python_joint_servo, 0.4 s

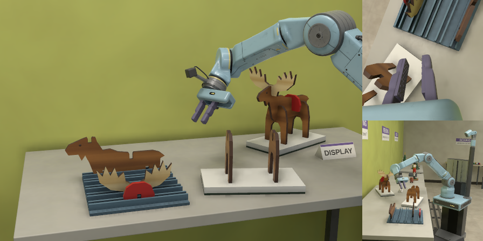R joints 18 45 -6 70 25 90 43, 688 -104 174, 25 66 -71, 93 -36 0, 22. Torso joints 436. Base. Camera 254 1091 478, 36 -90 -24, -93 -37 0
arm.servo_j([0.321, 0.784, -0.109, 1.213, 0.430, 1.575, 0.757])
arm.gripper.move(0.022)
torso.move(0.436)
base.move(0.000, 0.000, 0.000)

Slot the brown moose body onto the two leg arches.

arm.servo_j([0.211, 0.877, -0.198, 1.141, 0.690, 1.289, 1.064])
